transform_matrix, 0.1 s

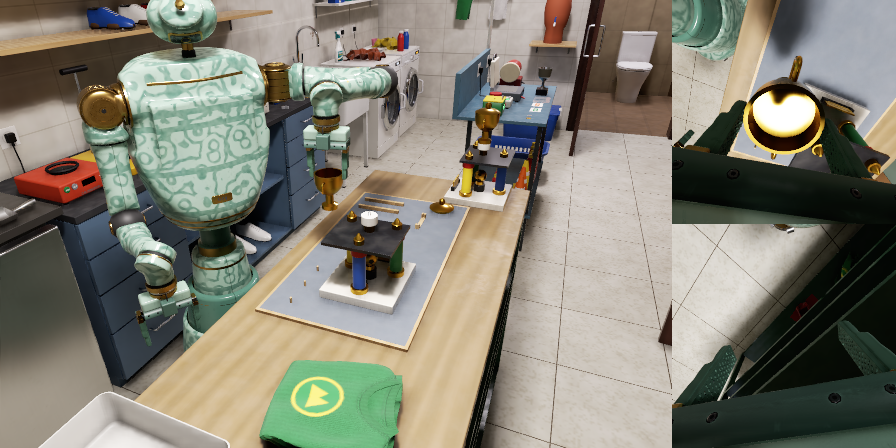R 374 -235 806, 0 0 -100, 0 100 0, 110. L 361 230 1115, 0 0 -100, 72 70 0, 78. Base. Camera 1391 -341 1581, -77 44 -46, 51 86 -3
right matrix: -1.000 0.000 0.000 0.374 0.000 1.000 0.000 -0.235 0.000 0.000 -1.000 0.806; gripper: 0.110
left matrix: -0.698 0.717 0.000 0.361 0.717 0.698 -0.001 0.230 0.000 0.000 -1.000 1.115; gripper: 0.078
base: 0.000 0.000 0.000

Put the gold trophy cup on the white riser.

right matrix: -1.000 0.000 0.000 0.374 0.000 1.000 0.001 -0.235 0.000 0.001 -1.000 0.806
left matrix: -0.865 0.502 0.000 0.391 0.502 0.865 0.000 0.230 0.000 0.000 -1.000 1.144; gripper: 0.064
